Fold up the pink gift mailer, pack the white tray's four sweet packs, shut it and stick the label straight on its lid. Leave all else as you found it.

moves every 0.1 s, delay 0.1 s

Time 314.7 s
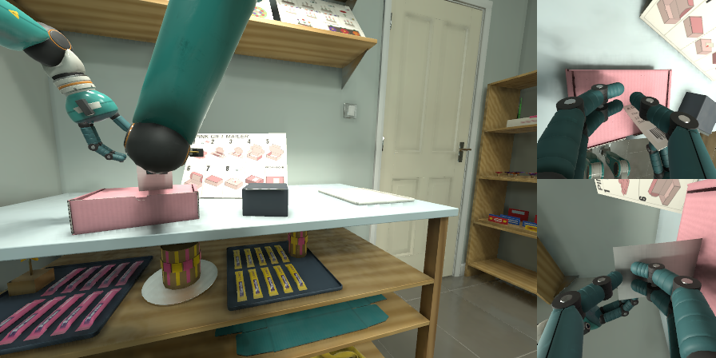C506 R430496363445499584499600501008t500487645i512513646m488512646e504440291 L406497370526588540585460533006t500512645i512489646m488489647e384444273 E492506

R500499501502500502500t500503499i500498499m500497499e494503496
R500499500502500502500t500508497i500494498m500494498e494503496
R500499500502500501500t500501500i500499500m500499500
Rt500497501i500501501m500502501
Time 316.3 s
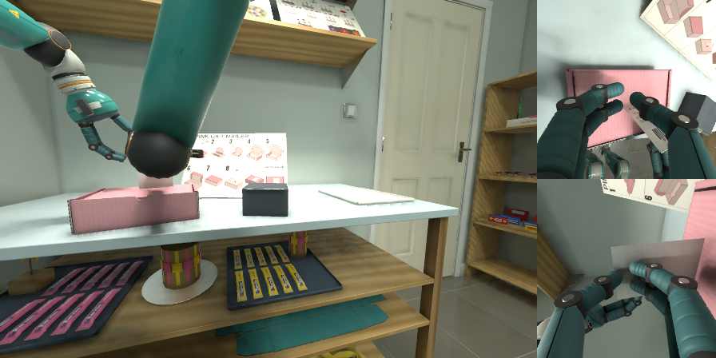C506 R430495364446494584497600505008t500487646i512512647m488511646e502441290 L405497370526588540585460533006t500512645i512489646m488489647e384444272 E492506

R493501510500504500500e500512507 L486500493
R494500511500504501500e500513507 L487500494
R494501511501504501500e502514507 L492500496
R494501510501504501500e500515506
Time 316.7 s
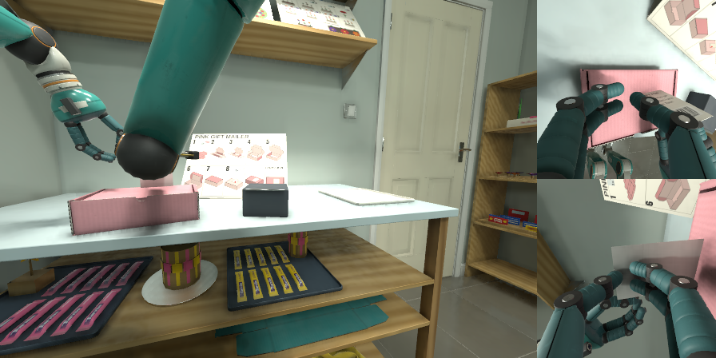C506 R427496368452493587496600505008t500487646i512512647m488511646e502447293 L400497368526588540585460533006t500512645i512489646m488489647e381444270 E492506

R494499511500504501500e500513505
R493500511500504501500e499515504 L500500500
R494501511500504501500
R494501510500504501500
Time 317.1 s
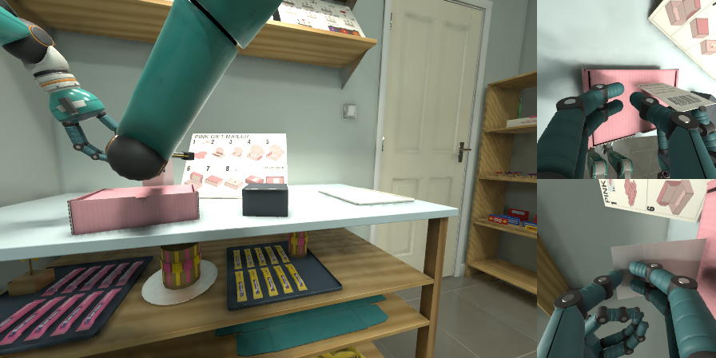C506 R424496373457493590495600506008t500487646i512512647m488511646e501453294 L400497368526588540585460533006t500512645i512489646m488489647e381444270 E492506

hold
R499500501
L500500500
hold
